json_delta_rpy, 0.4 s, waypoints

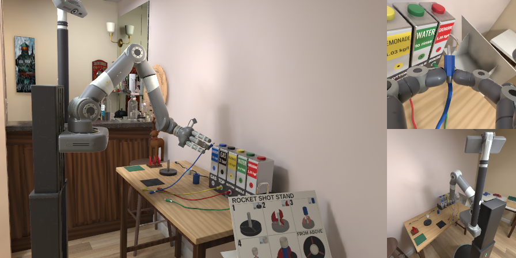R 671 -54 303, 76 -55 -35, -46 -83 30, 8, tips 0 -19 159, 30 94 177, 0 12 160, -30 95 176. Base. Camera 244 -1502 622, 23 96 -15, 97 -22 5

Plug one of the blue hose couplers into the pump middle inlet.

{"arm": {"position": {"x": 86.0, "y": -46.8, "z": -106.2}, "rotation": {"roll": -0.6, "pitch": 11.2, "yaw": 15.3}, "grip": 0.00, "thumb": {"thumb_x": 0.0, "thumb_y": 18.9, "thumb_z": -12.0}, "middle": {"middle_x": 0.0, "middle_y": -29.0, "middle_z": -22.0}}, "base": {"forward": -0.1, "left": 0.0, "turn_left": 0.0}}
